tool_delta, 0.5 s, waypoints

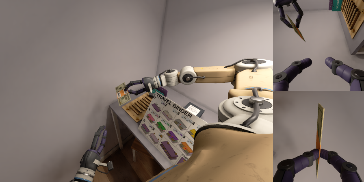R -49 346 428, -95 32 -1, -32 -94 -12, 0, tips 0 -5 144, 0 6 146. L -148 440 247, 15 0 99, 0 100 0, 24, tips 0 20 146, 0 -20 146. Base. Head -40 39. Camera 669, 0 63 77, 100 0 0

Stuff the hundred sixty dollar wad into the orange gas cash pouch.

R502500500501499500500t500528481i500458467 L500500498500500500501t500500499i500500500 B374538499 E501500
